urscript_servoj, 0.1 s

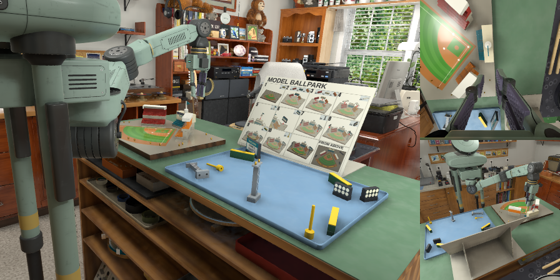R joints -56 113 80 56 76 111 -89, 774 261 185, 0 0 -100, 100 -9 0, 24. Torso joints 608. Base. Camera -66 -699 349, 67 69 -27, 73 -68 5
servoj([-0.9769, 1.9754, 1.3921, 0.9720, 1.3214, 1.9322, -1.5572])
rq_move(204)
set_torso([0.608])
set_base([0.000, 0.000, 0.0000])

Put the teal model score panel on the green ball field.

servoj([-0.9709, 1.9406, 1.3421, 1.1695, 1.3019, 1.9128, -1.7071])
set_torso([0.609])
set_base([0.000, 0.000, 0.0001])
